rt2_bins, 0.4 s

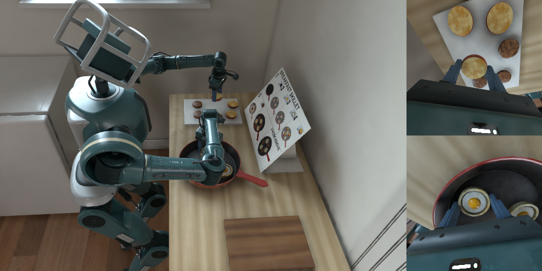R 403 83 22, 1 1 -100, 81 -58 0, 68. L 500 400 85, 0 2 -100, -58 -81 -1, 56. Base. Camera 190 -853 1068, 14 70 -70, 99 -16 3

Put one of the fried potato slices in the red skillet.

0 128 128 131 128 128 128 63 127 125 128 128 128 124 130 128 128 128
